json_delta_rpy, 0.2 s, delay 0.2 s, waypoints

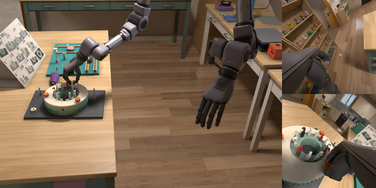R 508 -405 90, 1 0 -100, 79 -61 1, 16, tips 13 28 124, 21 58 125, 5 61 125, -11 40 61, -27 38 55. L 593 425 327, 0 0 -100, -100 0 0, 96, tips 15 12 123, 26 -105 124, 5 -106 125, -16 -106 122, -40 -102 103. Base. Camera 1398 749 947, -66 -51 -55, -62 78 3

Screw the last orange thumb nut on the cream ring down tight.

{"right": {"position": {"x": -0.6, "y": -1.0, "z": -0.3}, "rotation": {"roll": 0.1, "pitch": 0.4, "yaw": -17.8}, "grip": 0.03, "thumb": {"thumb_x": 6.7, "thumb_y": 33.1, "thumb_z": -13.1}, "index": {"index_x": -0.9, "index_y": -16.4, "index_z": -7.0}, "middle": {"middle_x": 0.0, "middle_y": -16.1, "middle_z": -7.5}, "ring": {"ring_x": 0.0, "ring_y": 1.0, "ring_z": -3.7}, "little": {"little_x": -0.1, "little_y": 1.3, "little_z": -3.2}}, "left": {"position": {"x": -0.2, "y": -0.4, "z": -0.3}, "thumb": {"thumb_x": 0.0, "thumb_y": -0.1, "thumb_z": 0.0}}, "base": {"forward": 0.0, "left": 0.1, "turn_left": 0.0}}
